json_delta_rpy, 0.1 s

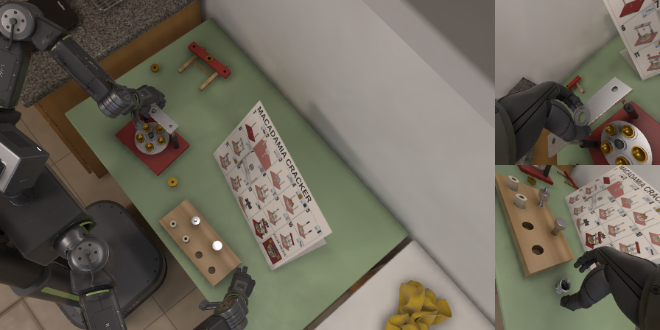R 311 -484 56, 0 0 -100, 87 48 0, 54, tips 13 6 105, 20 73 105, 5 72 105, -9 34 56, -18 33 50. L 460 52 181, -1 0 -100, -100 -7 1, 31, tips 12 -14 104, 20 -58 105, 5 -58 105, -8 -36 47, -18 -35 43. Base. Camera 186 -569 1550, 25 21 -94, 74 -67 4

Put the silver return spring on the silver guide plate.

{"left": {"position": {"x": 0.1, "y": 0.2, "z": -2.1}, "grip": 0.20}}
